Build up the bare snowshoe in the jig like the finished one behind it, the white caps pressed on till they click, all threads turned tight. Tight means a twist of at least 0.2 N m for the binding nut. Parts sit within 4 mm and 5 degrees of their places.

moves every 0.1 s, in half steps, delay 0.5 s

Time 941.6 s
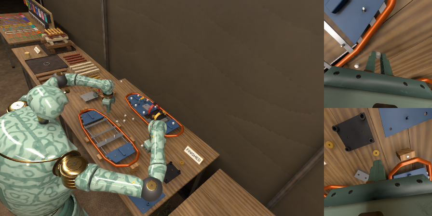C538 R512729428500600500417500444000e513689357 L433741529501600501508499600014e361679522

R406514539 L451492481500468500500
R407518536 L452496483500468500500
R418520531 L459502484500470500500
R436518524 L469512487499478503500
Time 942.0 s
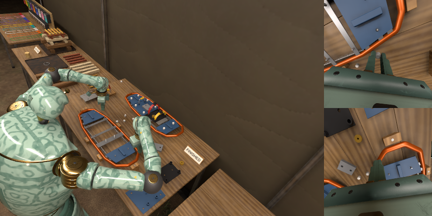C538 R492731435500600500417500444000e514693368 L423736525500600500483500599014e351674523

R460514514 L481514490499486503500
R483506507 L491508495
hold
L497500499
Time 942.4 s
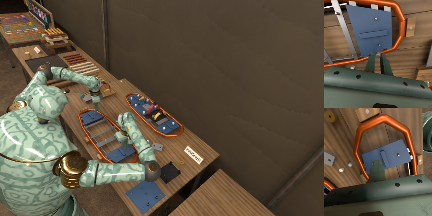C538 R473735443500600500417500444000e511697384 L414736521500600501460500592014e342671523

hold
hold
hold
hold
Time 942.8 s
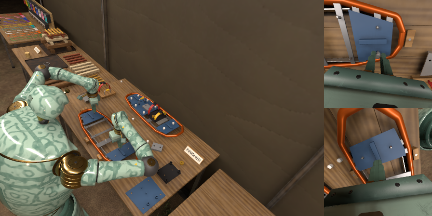C538 R468736445500600500417500444000e510699388 L411738520499600500455500589014e340672523

hold
R501500497
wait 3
L500506500499500498500
L500514500
L500518500
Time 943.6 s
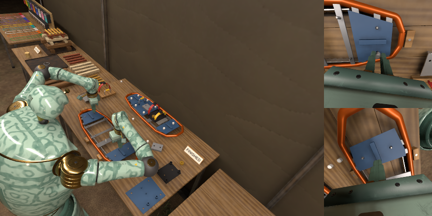C538 R468737445500600500417500444000e510699388 L411738520499600500455500589014e340672523

L500514500
L500508500
hold
hold
hold
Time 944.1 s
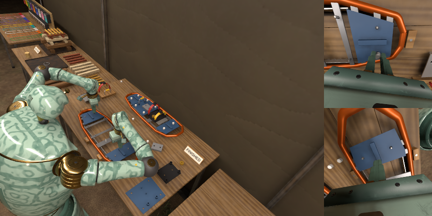C538 R468737445500600500417500444000e510699388 L411740520500600500455500589014e339673523

R497512499 L499508498
R497526497 L499518498
R497528497 L499522498
R499520498 L497524499500500500500
L497524499
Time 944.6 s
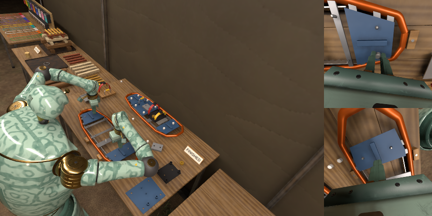C538 R468737445500600500417500444000e510699388 L411742520500600500455500589014e340674523

R501508502 L498520501
L498504501
L500490500
L500486500
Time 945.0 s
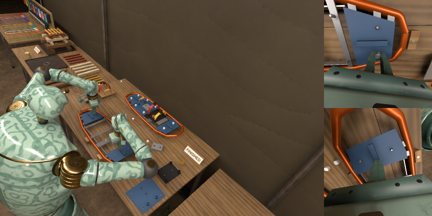C538 R467741444500600500417500444000e510702387 L411743520501600500455500589015e340675523

hold
hold
L500500500
hold
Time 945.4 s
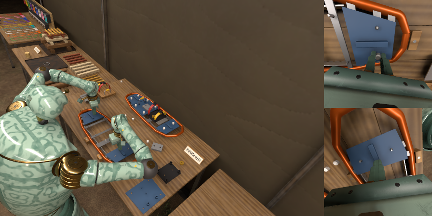C538 R467741444500600500417500444000e510702387 L411743520500600500455500589014e340675524

hold
hold
L501500502
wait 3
L502504499
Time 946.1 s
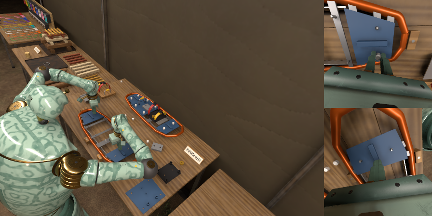C538 R467741444500600500417500444000e510702387 L411742520500600500455500589014e340675523

L503506501
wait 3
L500500500500500500512
hold
hold
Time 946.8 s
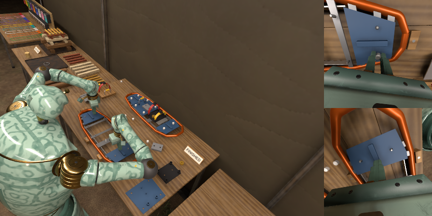C538 R467741444500600500417500444000e510702387 L411743520500600500455500589014e340675523

hold
L500492500
L500478500
L502474499
hold
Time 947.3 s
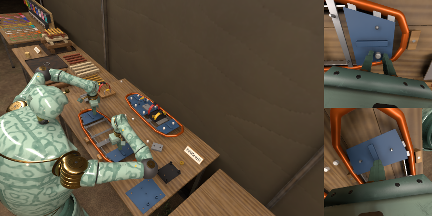C538 R467741444500600500417500444000e510702387 L411743520500600500455500589026e340675523

L501496502
hold
L500500500
L500500500500500500473
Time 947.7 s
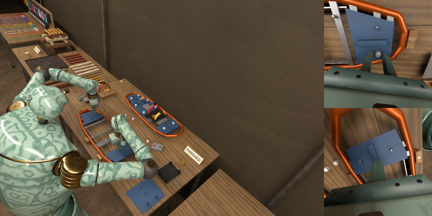C538 R467741444500600500417500444000e510702387 L411739520500600500455500589026e340673523

hold
hold
hold
L500504500
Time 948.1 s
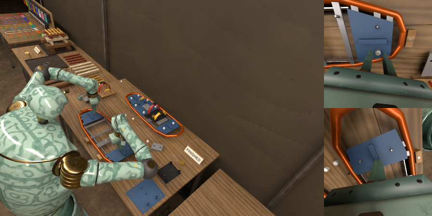C538 R467741444500600500417500444000e510702387 L411739520500600500455500589026e340673523

L500510500
L500516500
L500518500
L500520500
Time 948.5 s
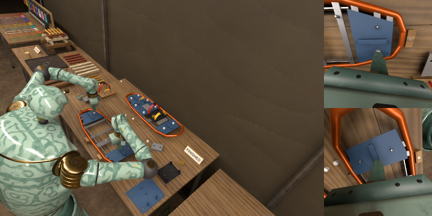C538 R467741444500600500417500444000e510702387 L411739520500600500455500589000e340673523

L500526500
L500530500
hold
L500518500
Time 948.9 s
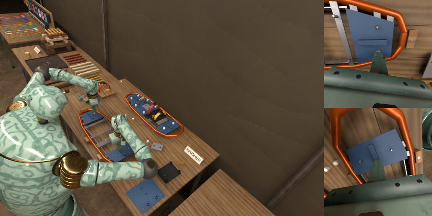C538 R467741444500600500417500444000e510702387 L411740520501600500455500589000e340674523

L500500500
L500490500
hold
hold
L500498500
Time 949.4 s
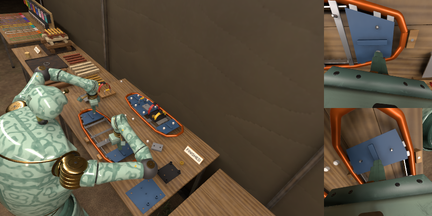C538 R467741444500600500417500444000e510702387 L411741520501600501455500589000e340674523

hold
L500500500500500500527
hold
hold
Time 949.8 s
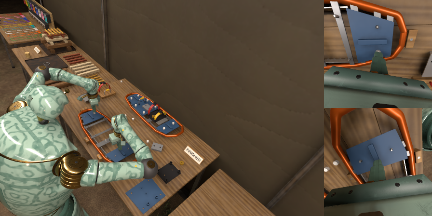C538 R467741444500600500417500444000e510702387 L411739520500600500455500589000e340673523

hold
L501506502
L501520502
L500522500
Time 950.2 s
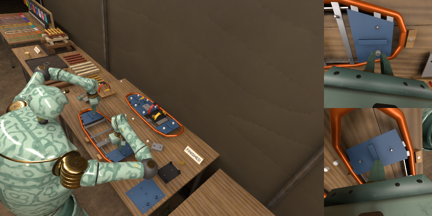C538 R467741444500600500417500444000e510702387 L411739520500600500455500589027e339673523

L502512499
hold
hold
hold
L500500500500500500473
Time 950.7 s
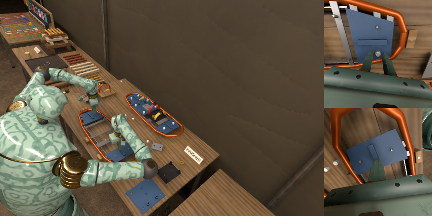C538 R467741444500600500417500444000e510702387 L411742520500600500455500589027e340675523

hold
hold
L500500500
L500498500
L500494500
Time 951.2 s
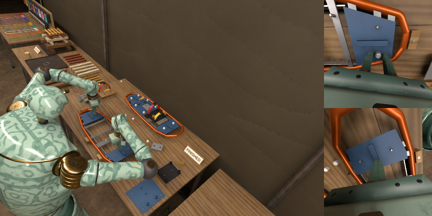C538 R467741444500600500417500444000e510702387 L411743520500600500455500589027e340675524

hold
L500494500
hold
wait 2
L500498500500500500519
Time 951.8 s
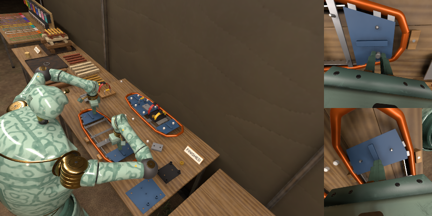C538 R467741444500600500417500444000e510702387 L411742520500600500455500589014e340675523

hold
hold
hold
R500508500 L504492500500498500500
L508476499500496500500
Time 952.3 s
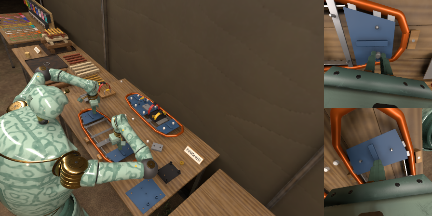C538 R467741444499600500417500444000e510702387 L411742520500600500455500589014e340675523

L520468496500490500500
L540476492500482500500
L556490488500476500500
L566500486500470500500
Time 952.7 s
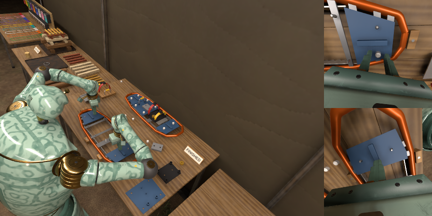C538 R467741444500600500417500444000e510702387 L412741520500600500454500589033e340674523

L570504487500468500500
L572508486500468500500
L572510486500468500500
L571510484501466497500
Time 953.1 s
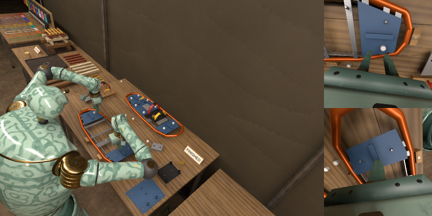C538 R467741444500600500417500444000e510702387 L419736519500600500444500583033e347671523

L570512487501466497500
L570514487500468500500
L564520487500472500500
L549524489501478497500
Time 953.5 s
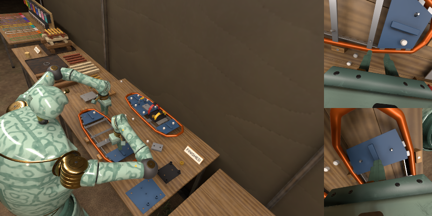C538 R467741444500600500417500444000e510702387 L434738516499600500426500567033e363669520

L530522494501486497500
L513510499
L504502500500498500500
L500500500
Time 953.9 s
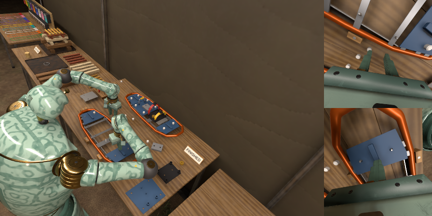C538 R467741444500600500417500444000e510702387 L449741513499600500413500548033e378671515

hold
L498508501
L497524499e503508501
L497534499e504512500
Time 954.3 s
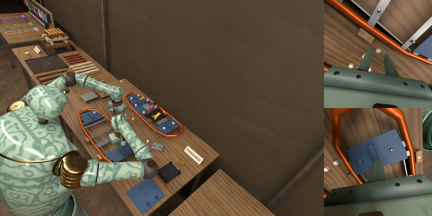C538 R467741444500600500417500444000e510702387 L453744512500600500409500542033e382673513

L499536498
L500524500
L500514500
hold
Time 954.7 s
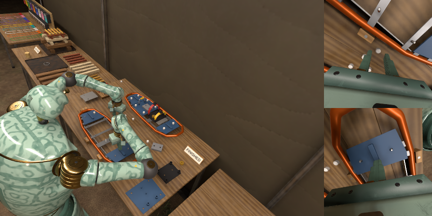C538 R467741444500600500417500444000e510702387 L452746512500600500409500542033e382673513

hold
hold
L500498500500500500467
hold
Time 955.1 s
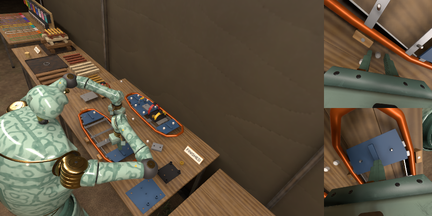C538 R467741444500600500417500444000e510702387 L452751512500600500409500542033e383676513

hold
hold
L498490501
L496472500
L487454499500502500500
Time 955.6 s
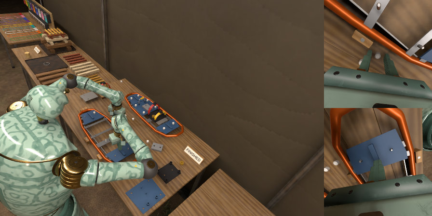C538 R467741444500600500417500444000e510702387 L452751512500600500409500542017e383676513

L471442497498504501500
L445446497498508501500
L420460496499510503500
L403474496501510502500
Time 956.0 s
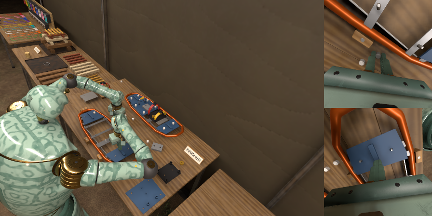C538 R467741444500600500417500444000e510702387 L452750512500600500409500542015e382674514

L399486496499512503500
L396492495499512503500
L396494495499512503500
L396496493499512503500
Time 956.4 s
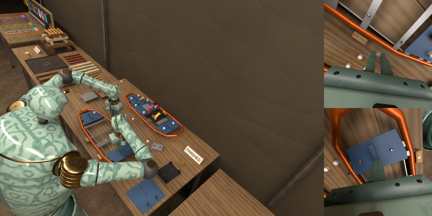C538 R467741444500600500417500444000e510702387 L443739511501600500411501546015e370667517

L396500493499512503500
L409508494499510503500
L432516497499508503500
L459516500
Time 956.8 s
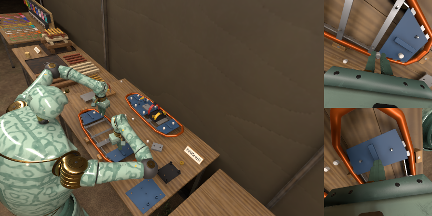C538 R467741444500600500417500444000e510702387 L422736510500600500415500553015e349664521

L482510499498502501500
L493502499500502500500
hold
hold
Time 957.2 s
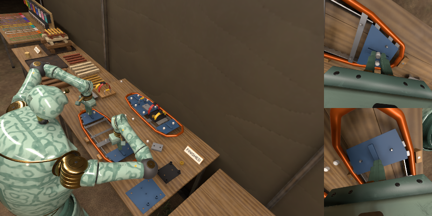C538 R467741444500600500417500444000e510702387 L402736509500600500420500560015e331667521

hold
L503508501
L503516501
L503520501
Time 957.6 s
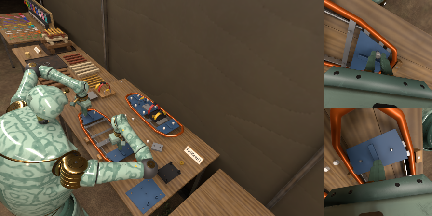C538 R467741444500600500417500444000e510702387 L398738509500600500421500562015e328668521

L500518500
L500510500
hold
hold
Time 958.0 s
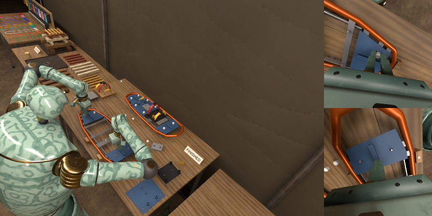C538 R467741444500600500417500444000e510702387 L398740509500600500421500561015e329669521

hold
L500500500500500500512
hold
hold
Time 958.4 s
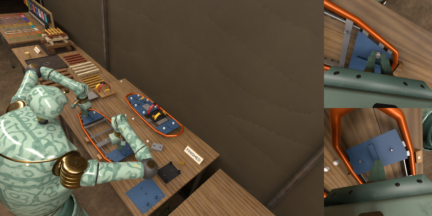C538 R467741444500600500417500444000e510702387 L399742509500600500421500561015e329670521

hold
L500492500
L501482502
L502480499
L502488499
hold
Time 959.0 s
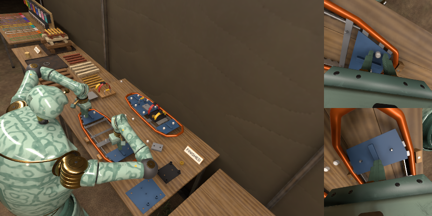C538 R467741444500600500417500444000e510702387 L399742509500600500421500561027e329670521

hold
L500500500500500500473
hold
hold
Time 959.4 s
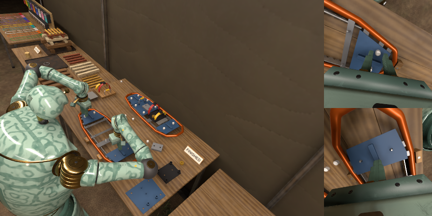C538 R467741444500600500417500444000e510702387 L399739509500600500421500561027e329669521

hold
L500502500
L500508500
L500514500
L500516500
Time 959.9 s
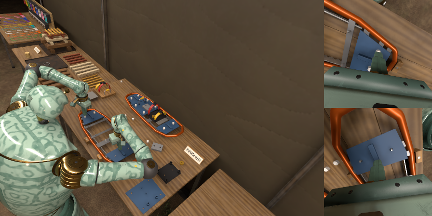C538 R467741444500600500417500444000e510702387 L399739509500600500421500561000e329669521

L501516502
L501524502
L500528500
L498530501
R500504500 L498526501
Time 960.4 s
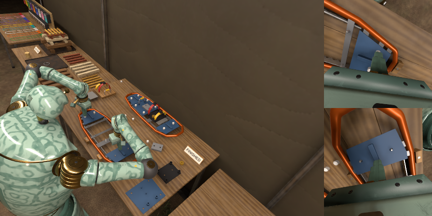C538 R467741444500600500417500444000e510702387 L399740509500600500421500561000e329670521

R500488500 L498510501
R500472500 L500494500
R499474503 L500490500
R498486501 L500492500
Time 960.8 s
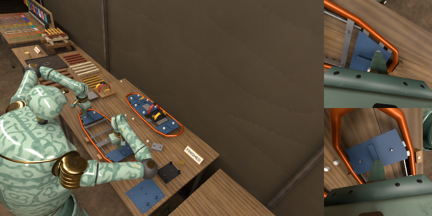C538 R467741444500600501417500444000e510702387 L399741509500600501421500561000e329670521

hold
hold
L500498500500500500527
R499500498
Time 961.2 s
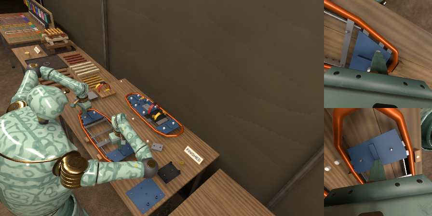C538 R467738444500600500417500444000e510700388 L399740509499600500421500562000e329669521

L499500498
hold
L499502498
L500512500
